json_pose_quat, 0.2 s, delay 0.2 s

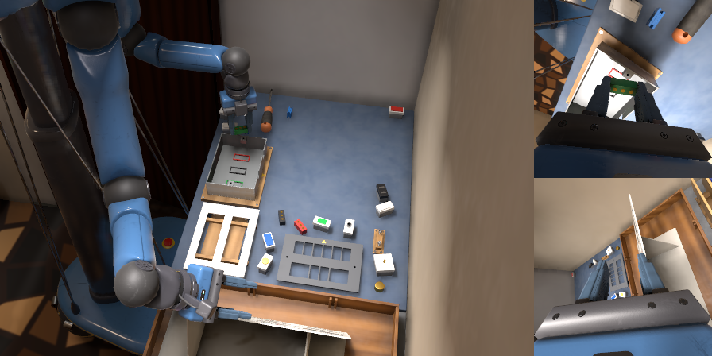R 340 -638 1159, 81 13 -57, -27 -78 -56, 46. L 364 58 928, 1 -9 -100, 99 15 0, 39. Base. Camera 326 -1262 2214, 6 66 -75, 100 -9 0
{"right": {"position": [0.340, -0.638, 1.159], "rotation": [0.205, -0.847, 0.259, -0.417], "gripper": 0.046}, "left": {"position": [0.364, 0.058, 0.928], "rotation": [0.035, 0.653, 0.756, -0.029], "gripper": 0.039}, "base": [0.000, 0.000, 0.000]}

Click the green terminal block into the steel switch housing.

{"right": {"position": [0.339, -0.638, 1.159]}, "left": {"position": [0.344, -0.034, 0.931], "rotation": [0.036, 0.754, 0.654, -0.046], "gripper": 0.030}}
